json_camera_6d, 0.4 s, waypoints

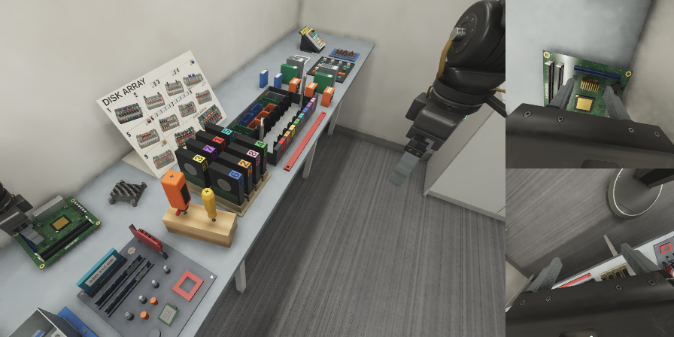R 289 -14 446, 0 68 73, -73 50 -46, 110. L -595 173 668, 0 69 73, -81 -42 40, 56. Base. Head -3 47. Camera 651, 0 -68 -73
{"right": {"position": [0.289, -0.014, 0.446], "rotation": [0.681, 0.537, -0.499, -0.733, 0.499, -0.463], "gripper": 0.110}, "left": {"position": [-0.595, 0.173, 0.668], "rotation": [-0.583, 0.591, -0.557, -0.812, -0.423, 0.401], "gripper": 0.056}, "base": [0.000, 0.000, 0.000], "head": [-0.051, 0.819]}

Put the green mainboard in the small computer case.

{"right": {"position": [0.290, -0.014, 0.446], "rotation": [0.681, 0.537, -0.499, -0.733, 0.499, -0.463], "gripper": 0.110}, "left": {"position": [-0.595, 0.185, 0.682], "rotation": [-0.583, 0.596, -0.552, -0.812, -0.427, 0.398], "gripper": 0.056}, "base": [0.000, 0.000, -0.001], "head": [-0.049, 0.821]}
